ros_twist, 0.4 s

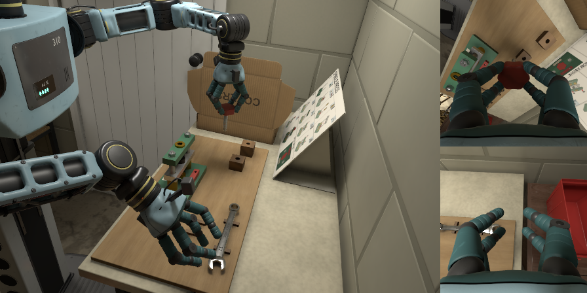R 533 -287 993, 76 -9 -65, -11 -99 0, 29, tips 19 -22 131, 19 23 131, -19 23 131, -19 -23 131. L 531 163 1068, 1 0 -100, 87 50 1, 25, tips 19 20 129, 19 -21 130, -19 -23 131, -19 23 130. Base. Camera 563 -669 1443, -4 85 -52, 99 9 7

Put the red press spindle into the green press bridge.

right_twist: {linear: {x: 0.000, y: 0.000, z: 0.000}, angular: {x: 0.00, y: 0.00, z: 0.00}}
right_gripper: {position: 0.029}
right_thumb: {thumb_x: 0.000, thumb_y: 0.000, thumb_z: 0.000}
right_index: {index_x: 0.000, index_y: 0.000, index_z: 0.000}
right_middle: {middle_x: 0.000, middle_y: 0.000, middle_z: 0.000}
right_ring: {ring_x: 0.000, ring_y: 0.000, ring_z: 0.000}
left_twist: {linear: {x: -0.167, y: -0.173, z: 0.043}, angular: {x: 0.00, y: 0.00, z: 1.40}}
left_gripper: {position: 0.010}
left_thumb: {thumb_x: 0.000, thumb_y: 0.000, thumb_z: 0.000}
left_index: {index_x: 0.000, index_y: 0.000, index_z: 0.000}
left_middle: {middle_x: 0.000, middle_y: 0.000, middle_z: 0.000}
left_ring: {ring_x: 0.000, ring_y: 0.000, ring_z: 0.000}
cmd_vel: {linear: {x: 0.000, y: 0.000}, angular: {z: 0.000}}
